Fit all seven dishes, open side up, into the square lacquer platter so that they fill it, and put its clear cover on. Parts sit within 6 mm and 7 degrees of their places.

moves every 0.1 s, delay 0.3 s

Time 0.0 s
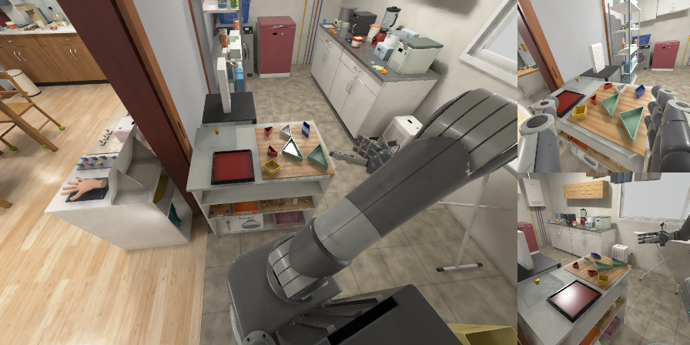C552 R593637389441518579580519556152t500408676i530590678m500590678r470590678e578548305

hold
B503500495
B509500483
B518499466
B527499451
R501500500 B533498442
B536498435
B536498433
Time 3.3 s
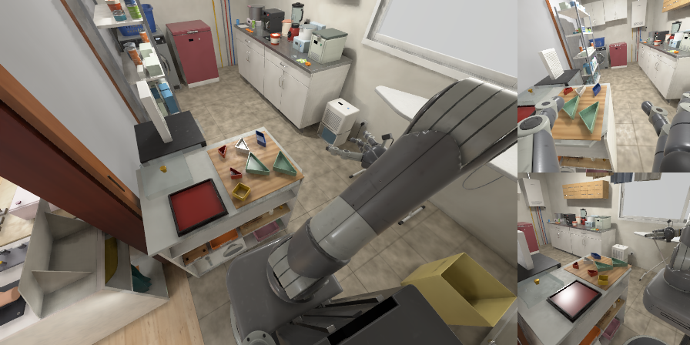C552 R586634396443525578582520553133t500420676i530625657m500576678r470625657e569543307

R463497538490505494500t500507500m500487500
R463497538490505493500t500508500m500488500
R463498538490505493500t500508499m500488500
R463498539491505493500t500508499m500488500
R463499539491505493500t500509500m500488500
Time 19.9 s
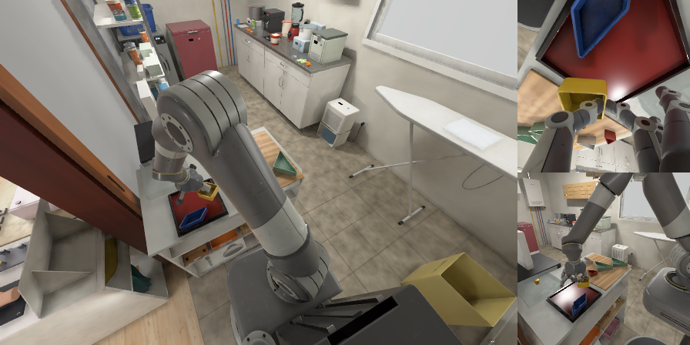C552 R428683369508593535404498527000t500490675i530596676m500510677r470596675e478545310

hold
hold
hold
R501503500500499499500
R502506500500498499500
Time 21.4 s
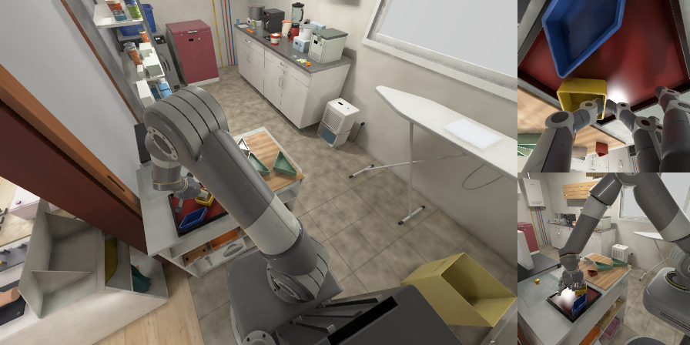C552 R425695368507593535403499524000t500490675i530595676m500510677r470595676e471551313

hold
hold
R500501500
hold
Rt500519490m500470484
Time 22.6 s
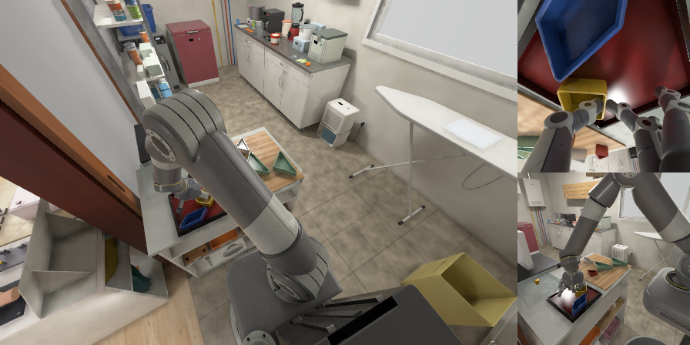C552 R425696368507593535403499524001t500488675i530595676m500512678r470595676e470552313

Ri500520487m500503500r500520488
Ri500515489r500516489
R500498500i500512490r500512490
R500491500i500508494r500507494
R500483499i500505496r500504496
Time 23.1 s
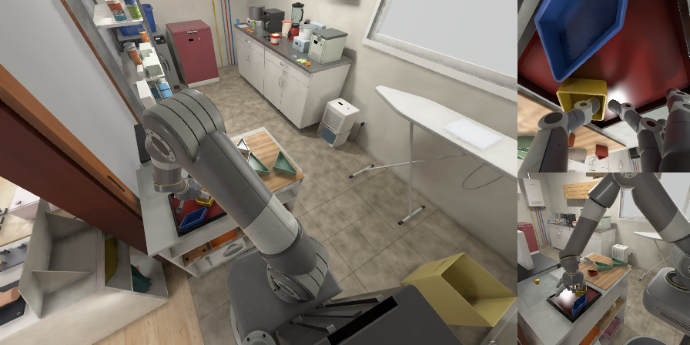C552 R425697368507593535403499524014t500481676i530614666m500518678r470614666e470552313

R500473497499503502500
R500469493496507505500
R499477485492514510500i500502498
R498489479488521514500
R497496477486524515500
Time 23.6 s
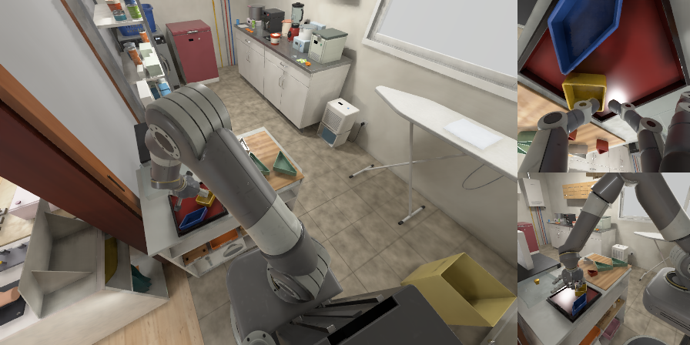C552 R425688367506594534404496527014t500480676i530623659m500518678r470624657e477546311

R497499477485525515500
R497501476484525514500
R497501477483525512500
R497501480484521510500
R498503483486517508500
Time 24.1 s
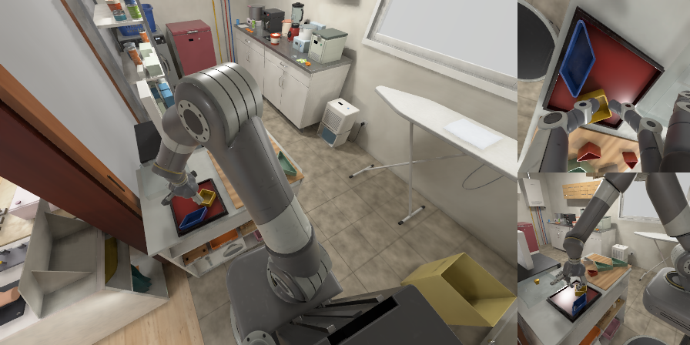C552 R423683355491599512425485565014t500480676i530623659m500518678r470624657e489542314

R499506488490512505500
R499507493493508503500
R500506496
R501504499
hold
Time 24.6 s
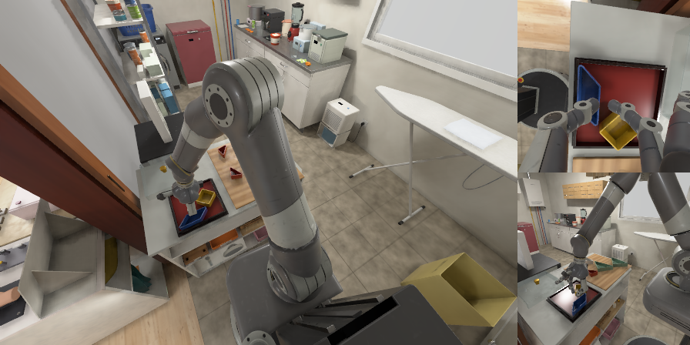C552 R422685345478597494452494588014t500480676i530623659m500518678r470624657e494542320

hold
hold
R500508500
R501515499
R501518499
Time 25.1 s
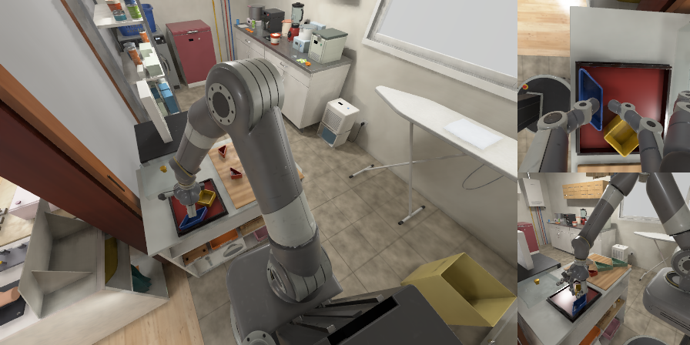C552 R422686345477597493454496589014t500480676i530623659m500518678r470624657e494543321

R501517500
R501513500
R500510500
R500505500
hold
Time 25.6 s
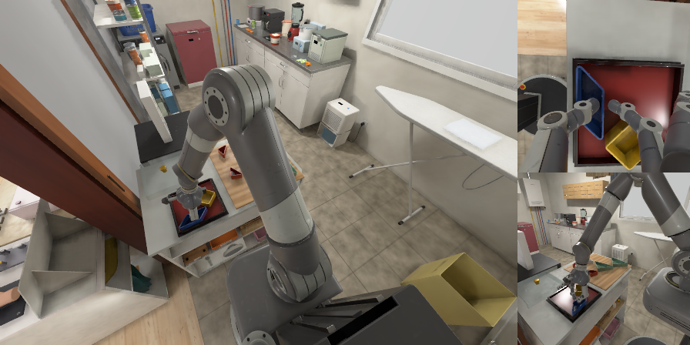C552 R422695345477597492454496589014t500480676i530623659m500518678r470624657e491547326

R501500500
hold
Rt500503500i500502498m500497500
Rt500504500m500496500
Rm500496500
Rt500504500m500496500
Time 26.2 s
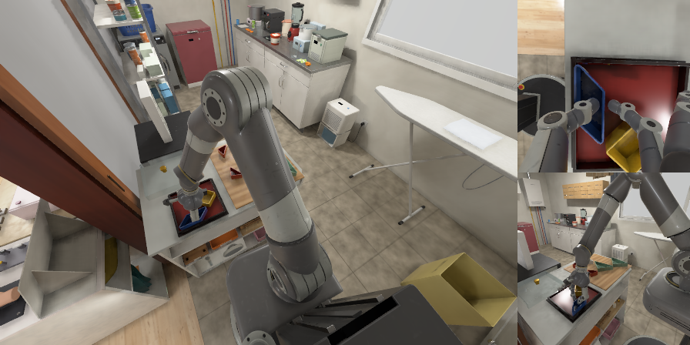C552 R422696345477597493454496589014t500480676i530623659m500518678r470624657e490548327

Rt500504500m500496500
Rt500504500m500496500
Rt500504500m500496500
Rt500499500m500495500
Rt500508496i500501499m500487494r500498502
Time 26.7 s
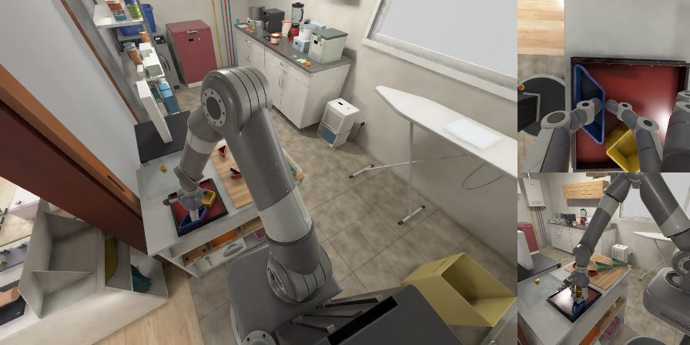C552 R422696345477597493454496589003t500486676i530622660m500512678r470624657e490548327

Rt500518491i500498502m500473485r500494505
Rt500526486i500494505m500463476r500493506
R501500500i500492506m500465477r500492506
R502500501t500525487i500491506m500464477r500492506
R502500501i500493505r500492506
R502501501i500492505r500492505
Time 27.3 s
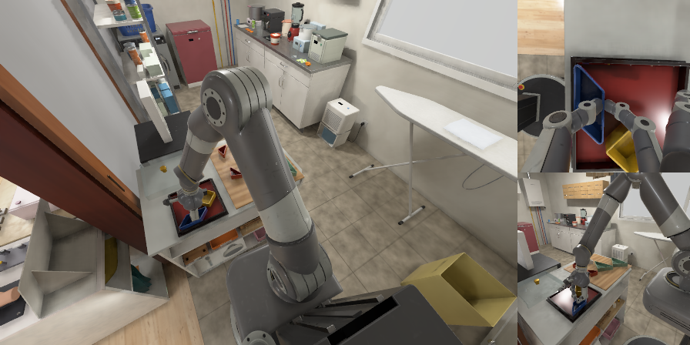C552 R422696345477597493454496589000t500488675i530618663m500508677r470619662e490548327

Ri500492505r500492505
Rr500492505
Ri500494503r500492505
Rr500492504
Rt500519491m500471484r500495502
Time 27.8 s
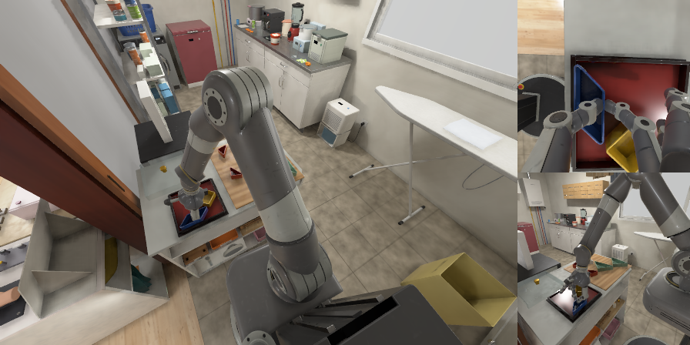C552 R423696345477597493454496589000t500489675i530605672m500508677r470606670e490548327

Rt500506497i500502499m500490495r500502499
Rt500499500i500503499m500501500r500506497
Rt500498500m500502500
Rt500497500m500502500
Rt500496500m500503500
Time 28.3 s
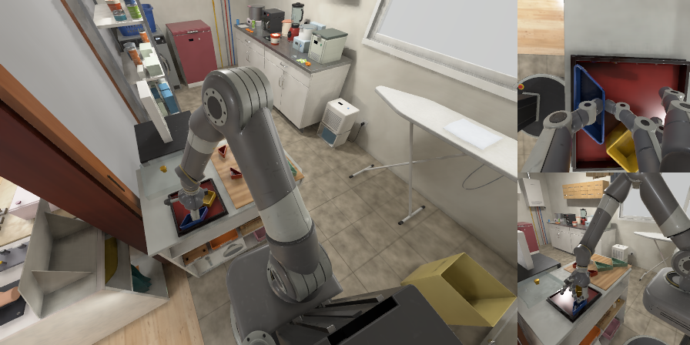C552 R423696345477597493454496589000t500488675i530602673m500510677r470601673e490548327

Rt500493500i500510493m500507500r500510494
Rt500495500i500512492r500515490
Rt500497501i500513491r500515489
Ri500512490r500511491
R500498500i500509492r500507494
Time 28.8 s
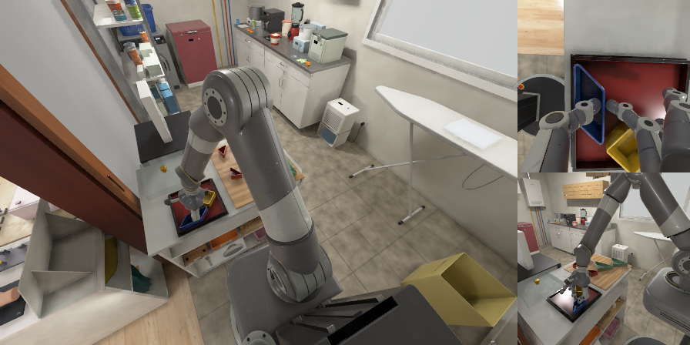C552 R423697345477597493454496589012t500481675i530611668m500516678r470612667e490548327

R500492500i500507494r500505496
R501484501
R503475504501497500500
R507470510503493500500
R516477524508486501500
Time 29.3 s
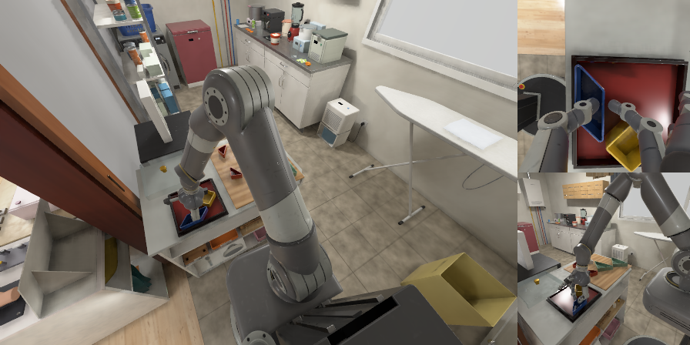C552 R423693345477597493454496589015t500480676i530624657m500518678r470624657e492546325

R524487536512479500500
R528495542514475499500
R528498543515474499500
R528500542515475498500
R528500542515475497500
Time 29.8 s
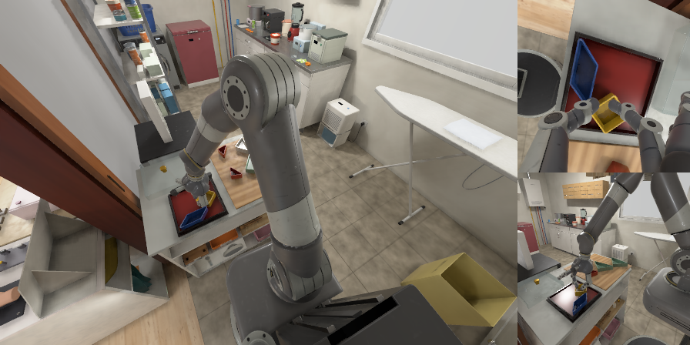C552 R433683360477597502429482568015t500480676i530625657m500518678r470625657e502541322

R528500542515475496500
R528501542515476495500
R528501542515476494500
R527501541514476493500
R524502536512480494500
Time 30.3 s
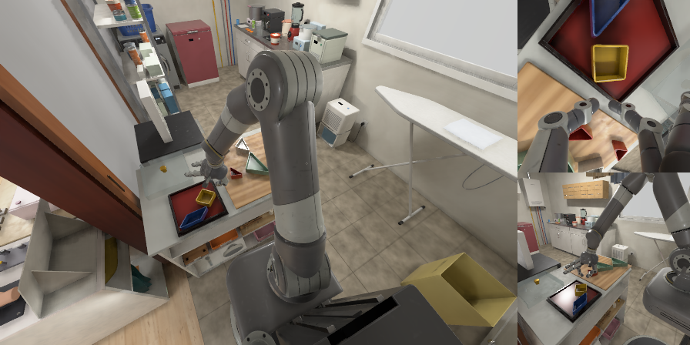C552 R448683384477596519406474520015t500480676i530625657m500518678r470625657e511542327

R520503528510484495500
R514504520508489496500
R508505512505494497500
R503505506503497499500
R501503502
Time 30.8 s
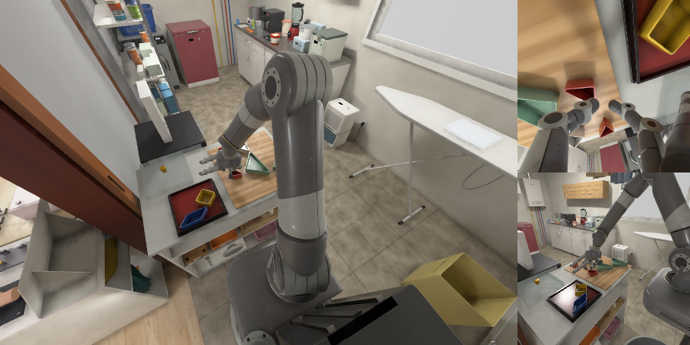C552 R460684402478593530403483481015t500480676i530625657m500518678r470625657e516545332

hold
hold
hold
hold
R501507500
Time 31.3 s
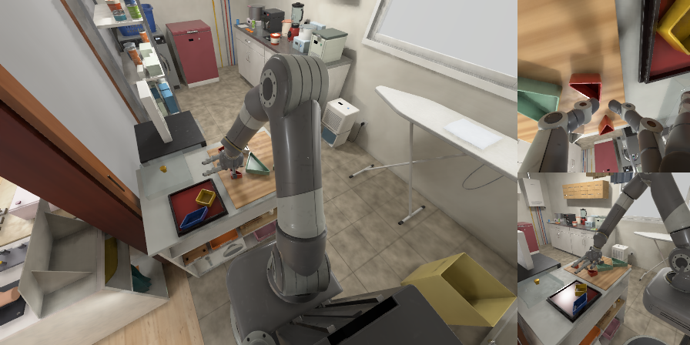C552 R461686404478592532404485478015t500480676i530625657m500518678r470625657e515545333

R501515500
R501518500
R500516500
R500513500
R501510500
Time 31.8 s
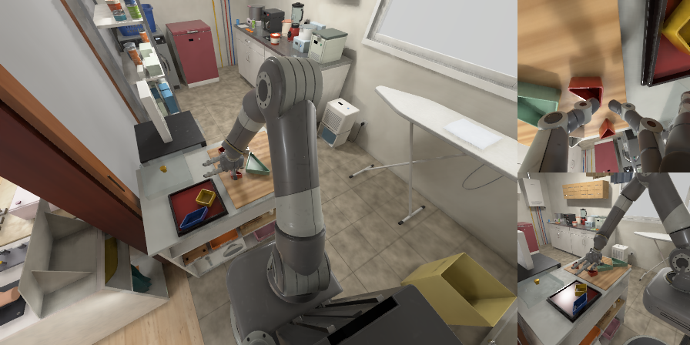C552 R461691404478592532404485478015t500480676i530625657m500518678r470625657e512547335

R500506500
hold
Rt500499500
hold
Rt500504500m500497501
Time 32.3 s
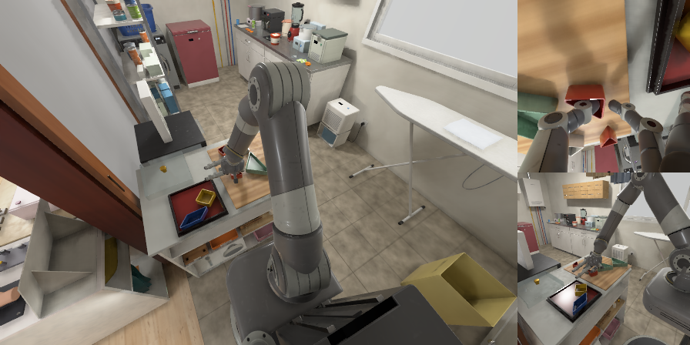C552 R461696404478592532404485478015t500480676i530625657m500518678r470625657e509550338

Rt500505500m500496500
Rt500505500m500495500
Rt500505500m500495500
Rt500505500m500495500
Rt500505500m500495500
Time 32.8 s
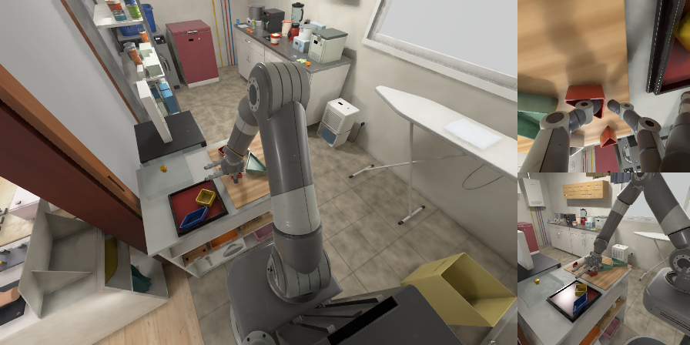C552 R461696404478592532404485478008t500484676i530625657m500515678r470625657e509550337

R500499500500500499500t500505500m500495500
R500497500500500497500t500505497i500499501m500492496r500499501
R499493500501500496500t500515492i500494505m500477487r500494506
R498482499501500497500t500523486i500493506m500464477r500493506
R496472497500501498500t500525485i500492506m500463476r500492506
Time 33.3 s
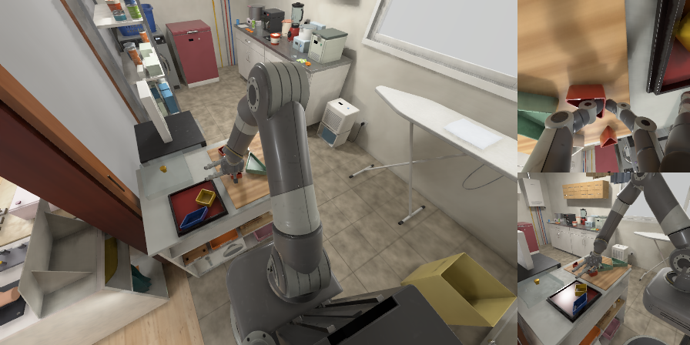C552 R461695404480593532403487478000t500488677i530625657m500511679r470625657e507549337

R487471491500507499500t500525486i500492506m500463477r500492506e497486479
R473477484500512500500i500492506r500492506e480488475
R463487478500515500500t500524487i500492505r500492505e471494478
R461494476500516499500i500492505r500492505e468499483
R462499477500516499500i500492505r500492505e466503485
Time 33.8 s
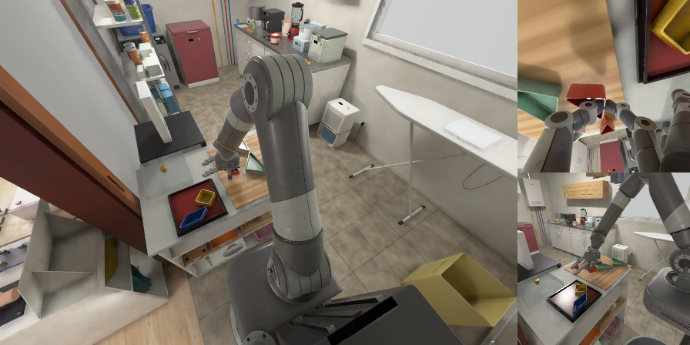C552 R455683400486593534401489487000t500490675i530613666m500509677r470613666e504543327

R462500478500516500500i500492505r500492505e466505486
R466502479500514500500i500492505r500492504e471506489
R474502484501511500500
R483505489501508500500
R490507493500504500500i500499500r500496502
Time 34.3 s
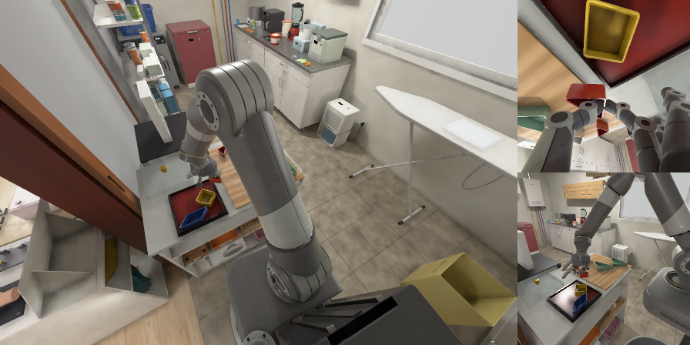C552 R435682388497593537402490517000t500490675i530601674m500509677r470601674e488544319

R495505497
R499502500500500500500
R501501500i500498500r500499500
hold
Ri500497501
